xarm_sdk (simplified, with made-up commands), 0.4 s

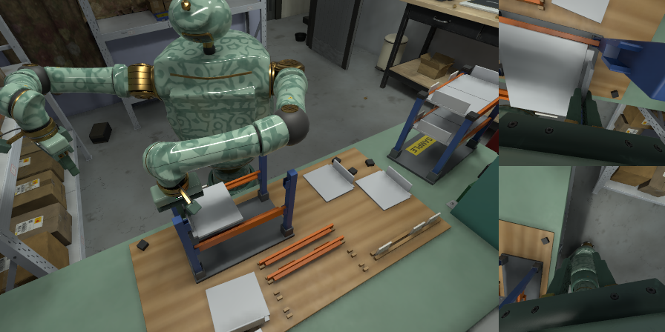R 394 -381 294, 0 0 -100, -55 -83 0, 36. L 494 -44 228, -8 -4 -100, 47 -88 0, 5. Base. Camera 895 170 813, -70 -6 -71, -4 100 -5
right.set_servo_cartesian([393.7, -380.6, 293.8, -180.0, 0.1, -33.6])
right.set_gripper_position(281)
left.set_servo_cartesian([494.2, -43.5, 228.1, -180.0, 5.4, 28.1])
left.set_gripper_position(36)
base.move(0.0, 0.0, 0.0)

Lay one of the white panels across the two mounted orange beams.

right.set_servo_cartesian([393.5, -380.6, 293.8, -180.0, 0.0, -33.6])
left.set_servo_cartesian([496.0, -46.4, 217.3, -179.7, 4.3, 28.1])
left.set_gripper_position(0)
